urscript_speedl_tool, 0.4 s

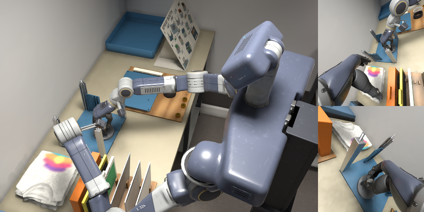R -247 1154 988, 0 100 0, -99 0 -14, 9, tips 15 34 125, 24 56 125, 6 60 127, -10 43 56, -22 42 51. L -296 973 746, 0 100 0, 37 0 -93, 96, tips 15 12 123, 21 -106 124, 4 -106 125, -13 -107 122, -28 -104 102. Base. Camera 2055, 0 72 69, 100 0 0

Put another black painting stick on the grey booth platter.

speedl(in_tool([-0.003, 0.000, -0.001, -0.01, -0.03, -0.02]), a=5) # right
rq_move(255) # right
set_thumb([0.000, 0.000, 0.000]) # right
set_index([0.000, 0.000, 0.000]) # right
set_middle([0.001, -0.003, -0.001]) # right
set_ring([0.000, 0.000, 0.000]) # right
set_little([0.000, 0.000, 0.000]) # right
speedl(in_tool([0.000, 0.000, 0.000, 0.00, 0.00, 0.00]), a=5) # left
rq_move(0) # left
set_thumb([0.000, 0.000, 0.000]) # left
set_index([0.000, 0.000, 0.000]) # left
set_middle([0.000, 0.000, 0.000]) # left
set_ring([0.000, 0.000, 0.000]) # left
set_little([0.000, 0.000, 0.000]) # left
set_base([0.000, 0.000, 0.000])
